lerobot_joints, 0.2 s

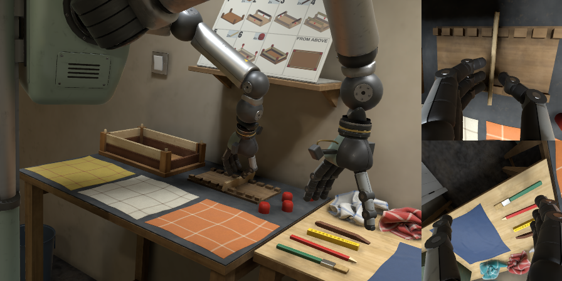R joints -52 133 27 104 -52 16 49, 508 -381 167, 0 0 -100, 0 100 0, 126, tips 0 -75 145, 23 74 147, 0 74 147, -23 74 147. L joints 92 4 -125 74 -74 -7 -85, 602 136 68, 20 36 -91, 41 -87 -26, 19, tips 0 19 145, 23 -18 147, 0 -17 147, -23 -17 147. Torso joints 790. Base. Camera -138 -969 480, 48 85 -24, 88 -47 9
{"right_j1.pos": -52.5, "right_j2.pos": 132.7, "right_j3.pos": 27.3, "right_j4.pos": 104.3, "right_j5.pos": -52.4, "right_j6.pos": 16.0, "right_j7.pos": 48.6, "right_grip.pos": 100, "right_thumb_x.pos": 0.0, "right_thumb_y.pos": -75.3, "right_thumb_z.pos": 145.1, "right_index_x.pos": 23.0, "right_index_y.pos": 73.6, "right_index_z.pos": 146.7, "right_middle_x.pos": 0.0, "right_middle_y.pos": 73.6, "right_middle_z.pos": 146.7, "right_ring_x.pos": -23.0, "right_ring_y.pos": 73.6, "right_ring_z.pos": 146.7, "left_j1.pos": 92.0, "left_j2.pos": 4.0, "left_j3.pos": -124.7, "left_j4.pos": 74.2, "left_j5.pos": -73.6, "left_j6.pos": -6.9, "left_j7.pos": -85.1, "left_grip.pos": 15, "left_thumb_x.pos": 0.0, "left_thumb_y.pos": 19.1, "left_thumb_z.pos": 145.1, "left_index_x.pos": 23.0, "left_index_y.pos": -17.5, "left_index_z.pos": 146.9, "left_middle_x.pos": 0.0, "left_middle_y.pos": -17.1, "left_middle_z.pos": 146.8, "left_ring_x.pos": -23.0, "left_ring_y.pos": -17.0, "left_ring_z.pos": 146.8, "t1.pos": 790.4, "forward.pos": 0.0, "left.pos": 0.0, "turn_left.pos": 0.0}

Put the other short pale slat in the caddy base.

{"right_j1.pos": -52.5, "right_j2.pos": 132.7, "right_j3.pos": 27.3, "right_j4.pos": 104.3, "right_j5.pos": -52.4, "right_j6.pos": 16.0, "right_j7.pos": 48.6, "right_grip.pos": 100, "right_thumb_x.pos": 0.0, "right_thumb_y.pos": -75.3, "right_thumb_z.pos": 145.1, "right_index_x.pos": 23.0, "right_index_y.pos": 73.6, "right_index_z.pos": 146.8, "right_middle_x.pos": 0.0, "right_middle_y.pos": 73.6, "right_middle_z.pos": 146.8, "right_ring_x.pos": -23.0, "right_ring_y.pos": 73.6, "right_ring_z.pos": 146.8, "left_j1.pos": 92.0, "left_j2.pos": 4.2, "left_j3.pos": -124.8, "left_j4.pos": 74.4, "left_j5.pos": -73.5, "left_j6.pos": -7.0, "left_j7.pos": -85.1, "left_grip.pos": 15, "left_thumb_x.pos": 0.0, "left_thumb_y.pos": 19.0, "left_thumb_z.pos": 145.5, "left_index_x.pos": 23.0, "left_index_y.pos": -17.8, "left_index_z.pos": 147.0, "left_middle_x.pos": 0.0, "left_middle_y.pos": -16.6, "left_middle_z.pos": 146.7, "left_ring_x.pos": -23.0, "left_ring_y.pos": -17.1, "left_ring_z.pos": 146.8, "t1.pos": 790.4, "forward.pos": 0.0, "left.pos": -0.1, "turn_left.pos": 0.0}
